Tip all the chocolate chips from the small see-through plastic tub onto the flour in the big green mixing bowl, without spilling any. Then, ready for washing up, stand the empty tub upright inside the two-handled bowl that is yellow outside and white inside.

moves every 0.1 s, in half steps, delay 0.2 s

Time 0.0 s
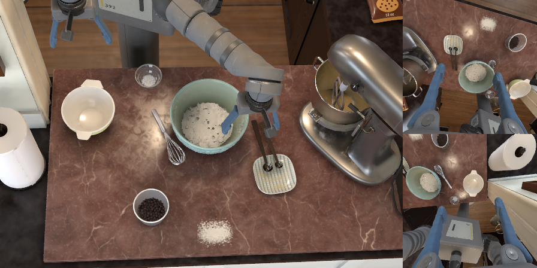C565 R444843472500600500401500489124e405808540 L556876430500600500401500488124e501823492

hold
L508494500503502495500
L522486501507506487500
L537476500513512478500
L551468502519516470500
L555462501525518465500
L558460499529518462500
L554458498532518460500
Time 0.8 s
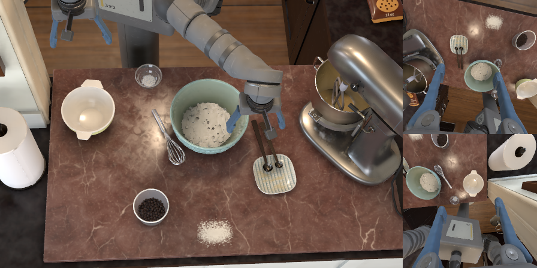C565 R444843472500600500401500489124e405808540 L561872430511599507401512495124e503824489

L550458497532518458500
L542458497532518458500e501528469
L536458496532516458500e497532470
L530460495534516459500e493534470
L524460493534514459500
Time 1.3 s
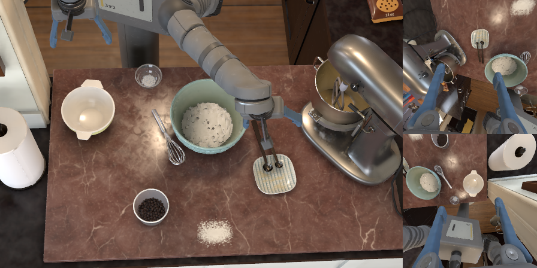C565 R444843472500600500401500489124e405808540 L571864430538589523408537511124e505830483

L516462493536512459500
L510462492536510459500
L504462491536510459500
L498464489536508459500
L492464490537508457500
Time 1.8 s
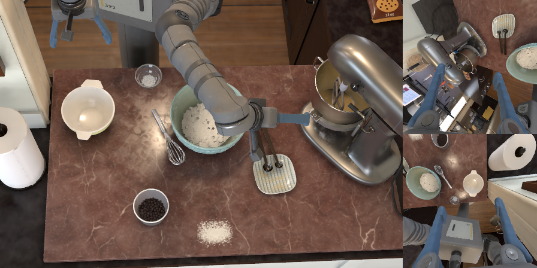C565 R444843472500600500401500489124e405808540 L575856429565566538424556532124e502838477

L484466488537506457500
L476466486537504457500
L473466485536502459500e472558477
L464468486536500459500e472560479
L459470484536500459500e472562481
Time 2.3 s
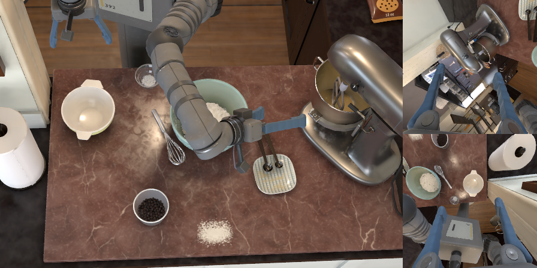C565 R444843472500600500401500489124e405808540 L572849426580535548442565549124e496850472

L451470482537498457500e472568481
L447472481537498457500
L439472480537496457500
L433474478535494457500
L425476476535494457500
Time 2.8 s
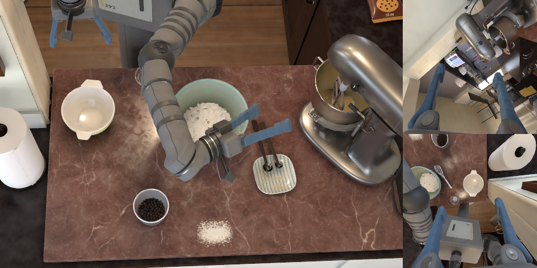C565 R444843472500600500401500489124e405808540 L563843423585500553460565565124e490862468

L419478477533492456500
L411478477533492454500
L405480476531490454500
L399482474531488454500
L393482473529488453500e497566493
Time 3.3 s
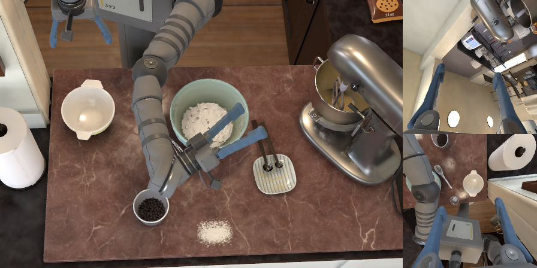C565 R444843472500600500401500489124e405808540 L548839419577464552475559577124e487877466

L387484472529488453500
L381484472527488453500
L373486471525486453500
L366488469525486453500
L362490468523484452500
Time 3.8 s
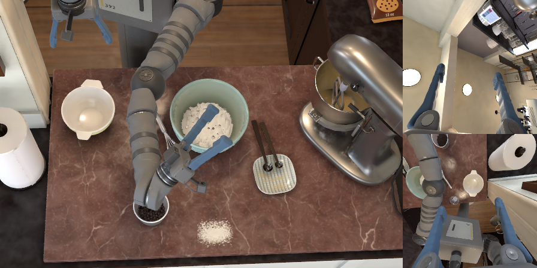C565 R444843472500600500401500489124e405808540 L529836414560436548484550585124e486889465

L362494468521486454500
L371494472518486457500
L387498476515488462500
L416498482511490472500
L449500488
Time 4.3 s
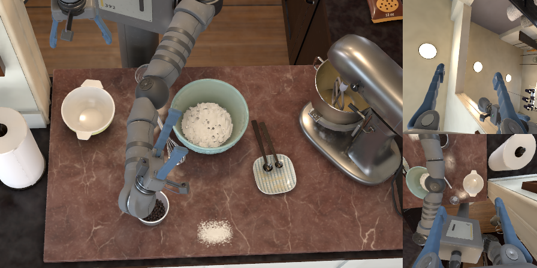C565 R444843472500600500401500489124e405808540 L501834408532415541490540591124e490897463

hold
hold
L498498500500500498500
hold
hold
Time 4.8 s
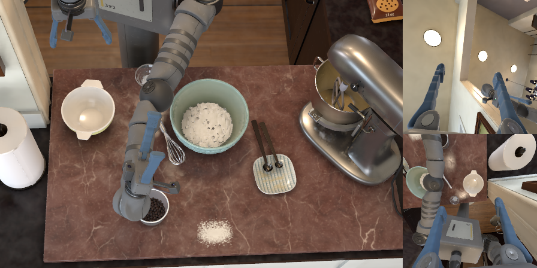C565 R444843472500600500401500489124e405808540 L494834406524412540491539592124e492897463

hold
hold
hold
L500498500500498498500
L500494502500494498500
L497488505499488498500
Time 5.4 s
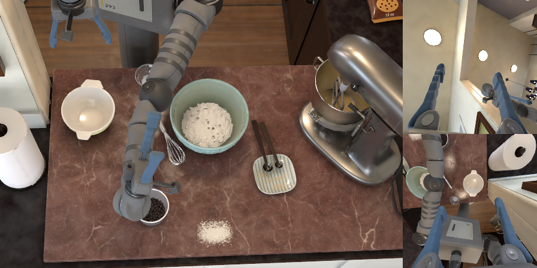C565 R444843472500600500401500489124e405808540 L494834406524411540491538592124e491897463

L494482509497482495500
L493474511495478495500
L491470514496472493500
L488466516494466492500
L483464519492460492500
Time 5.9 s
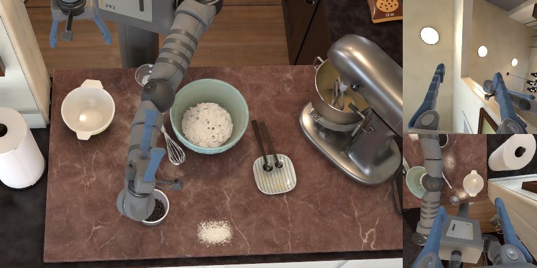C565 R444843472500600500401500489124e405808540 L493830408517411543482540590124e494896462

L479462520490456491500
L472462522488452491500e531490489
L466464523486448491500e533492489
L462468524481442492500e538492488
L456474523479440491500e540490489
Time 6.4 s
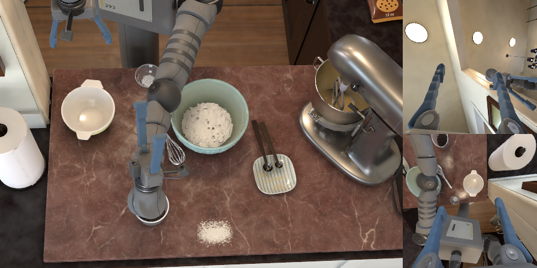C565 R444843472500600500401500489124e405808540 L489823412498414551460548578124e499893460

L449480523476436490500e542488489
L444488520471436491500e546488488
L441498517467434490500e548488489
L436508512463434489500e549488491
L435522507457434490500e549488491
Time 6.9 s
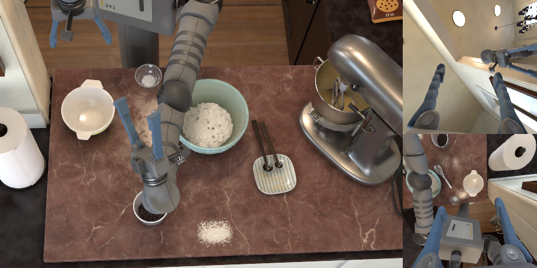C565 R444843472500600500401500489124e405808540 L480819416470424558436561547124e507891458

L432536503453434489500e551490491
L433552495449436488500e551492493
L437566487447438488500e553494494
L441582480444442487500e555496494
L449596474442446486500e556496497
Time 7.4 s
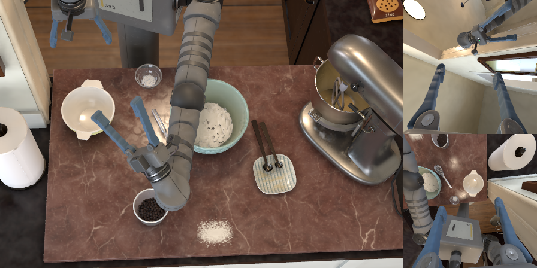C565 R444843472500600500401500489124e405808540 L466827416437448558432572491124e516889456

L456612467440450486500e556498497
L468626462438454484500e556500499
L479638456437458481500e558502499
L492646453437464479500e557502501
L505654450438468477500e559502501
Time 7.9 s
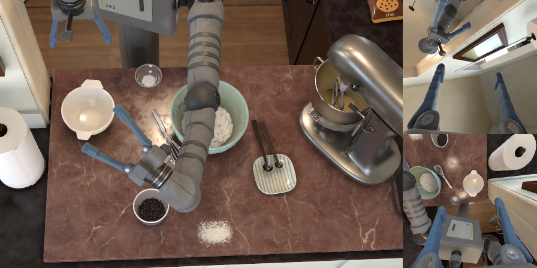C565 R444843472500600500401500489124e405808540 L459846411418474551447566447124e527889456

L520660449439474478500e559504503
L534664450442478476500e558506505
L548666454444482477500e558506507
L559664456446486475500e558506507
L571660461451490474500e555506509
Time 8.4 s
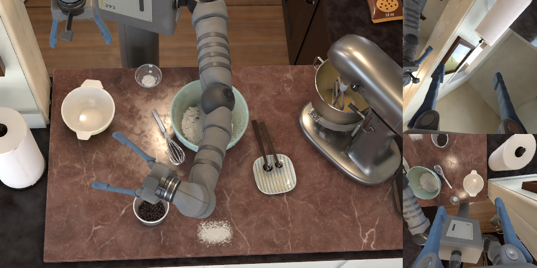C565 R444843472500600500401500489124e405808540 L463880400408507537469542415124e538890456

L580656465453494475500e551506510
L587650471456496475500e549508509
L590642476460498476500e549506511
L593632481466500478500e547506511
L591622486470502479500e542506512
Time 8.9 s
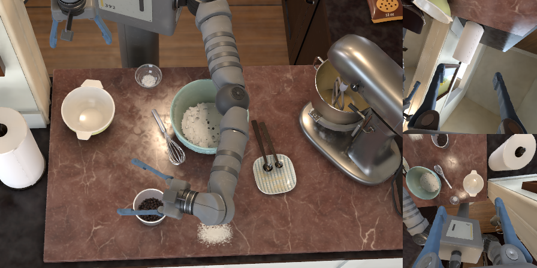C565 R444843472500600500401500489124e405808540 L478909394409531528477519404124e548892458

L590612492474504480500e539506511
L585600495476504480500e535506510
L579588498479504483500e531504509
L570574500483504486500e527502508
L561562502487504487500
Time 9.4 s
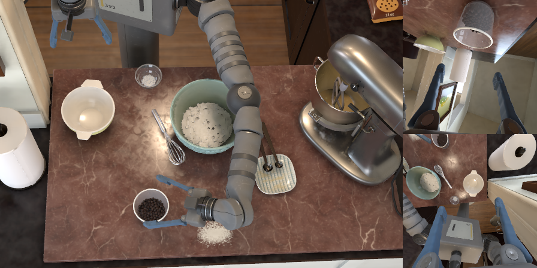C565 R444843472500600500401500489124e405808540 L495929392414546523477505403124e555894460

L551550504490504489500
L538538503492504492500
L526526502
hold
L506506501499500498500
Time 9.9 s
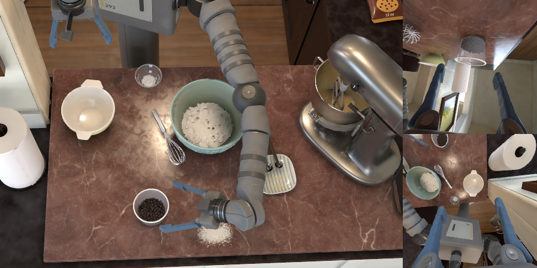C565 R444843472500600500401500489124e405808540 L503937393418552522474500403124e559894462

L502502500
hold
hold
L483512502
L464524506
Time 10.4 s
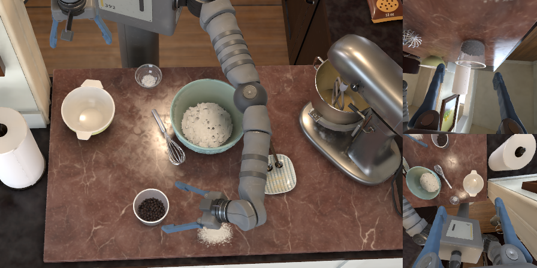C565 R444843472500600500401500489124e405808540 L504938393418553522474500403124e559894462

L440538511
L427546514
L428546516
L435542516e501516502
L450532513e500510500
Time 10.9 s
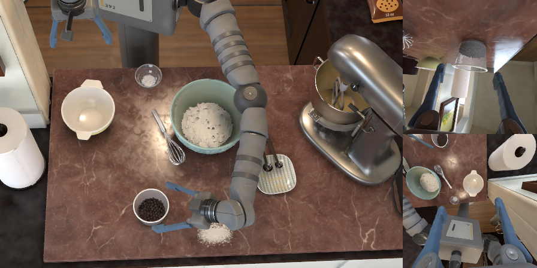C565 R444843472500600500401500489124e405808540 L494945395418553522474500403124e560898462

L463524510
L476516507
hold
hold
L500500500500500500478
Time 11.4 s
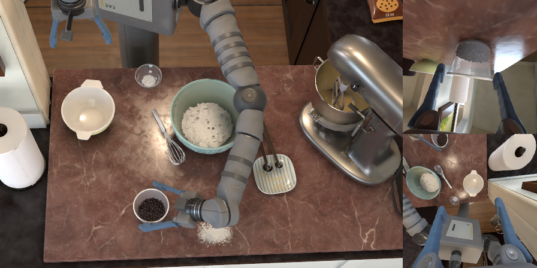C565 R444843472500600500401500489124e405808540 L487949397418553522474500403124e560899462

hold
hold
hold
hold
hold
